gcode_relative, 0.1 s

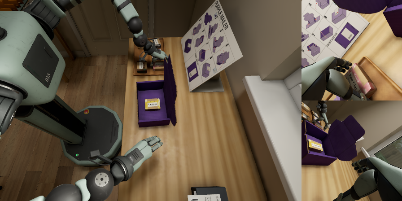R 484 -274 947, 25 20 -95, 73 61 32, 81, tips 12 -10 103, 18 90 104, 3 90 105, -11 90 102. L 558 226 808, 3 0 -100, -100 -3 -3, 81, tips 12 10 103, 18 -89 104, 3 -89 106, -11 -90 102. Base. Camera 501 -372 1476, 0 48 -88, 100 -1 0

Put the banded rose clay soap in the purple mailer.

T2 G91 G1 X0.0 Y0.0 Z0.0 A0.0 B0.0 C0.0 S78.0
T2 M100 (thumb) 0.0 -4.5 0.5
T2 M100 (index) 0.0 4.1 0.3
T2 M100 (middle) -0.1 2.7 -0.9
T2 M100 (ring) 0.5 3.0 0.0
